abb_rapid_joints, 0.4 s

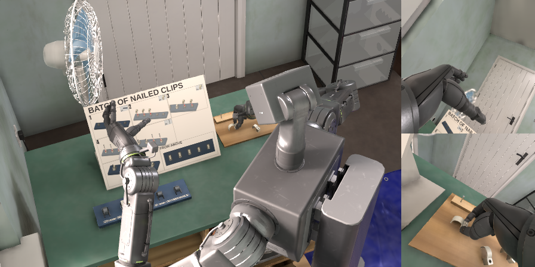R joints -8 67 -18 96 25 -43 84, 448 -484 33, 15 15 -98, 72 -69 0, 1, tips 14 30 104, 14 50 105, 6 38 53, -9 36 47, -18 35 43. L joints 40 32 -25 135 29 -46 100, 483 35 525, 28 -96 -5, -89 -24 -38, 81, tips 13 10 103, 18 -89 104, 3 -89 105, -11 -90 102, -24 -88 86. Torso joints 760. Base. Camera -256 835 1550, 38 -58 -72, -86 -51 -4
T_ROB_R: MoveAbsJ [-8.2,66.8,-18.4,95.8,24.8,-43.1,83.5], vmax, fine, tool0;
T_ROB_R: g_MoveTo 1.1;
T_ROB_R: Set_thumb [13.9,29.9,104.3];
T_ROB_R: Set_index [14.2,49.6,105.3];
T_ROB_R: Set_middle [5.6,37.7,53.1];
T_ROB_R: Set_ring [-8.9,35.7,46.8];
T_ROB_R: Set_little [-18.4,35.0,43.0];
T_ROB_L: MoveAbsJ [40.2,32.3,-24.9,135.3,28.7,-46.5,99.7], vmax, fine, tool0;
T_ROB_L: g_MoveTo 80.6;
T_ROB_L: Set_thumb [12.6,10.3,103.3];
T_ROB_L: Set_index [17.8,-89.0,104.3];
T_ROB_L: Set_middle [3.3,-89.5,105.3];
T_ROB_L: Set_ring [-10.6,-90.1,102.1];
T_ROB_L: Set_little [-23.6,-87.9,85.7];
Set_torso [759.5];
Set_base [0.0,0.0,0.0];

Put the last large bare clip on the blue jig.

T_ROB_R: MoveAbsJ [-6.4,59.5,-15.3,98.3,16.5,-60.6,96.0], vmax, fine, tool0;
T_ROB_R: g_MoveTo 0.0;
T_ROB_R: Set_thumb [15.0,40.6,100.9];
T_ROB_R: Set_index [15.4,39.1,101.5];
T_ROB_R: Set_middle [5.6,37.8,53.1];
T_ROB_R: Set_ring [-9.1,35.9,46.4];
T_ROB_R: Set_little [-18.1,35.0,43.2];
